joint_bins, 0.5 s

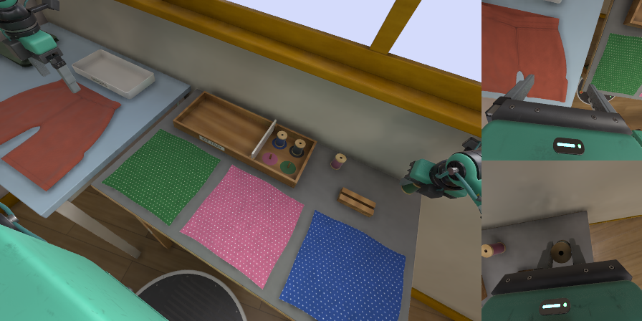R joints 94 55 -97 88 -100 68 -145, 718 -380 79, 37 1 -93, 1 -100 -1, 32. L joints -14 86 40 109 96 -116 19, 406 561 219, 0 0 -100, 0 -100 0, 110. Torso joints 521. Base. Camera 203 -83 609, 51 24 -83, 50 -86 6

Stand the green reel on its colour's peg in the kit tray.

134 105 126 160 116 141 184 51 128 128 128 128 128 128 128 255 128 128 128 128
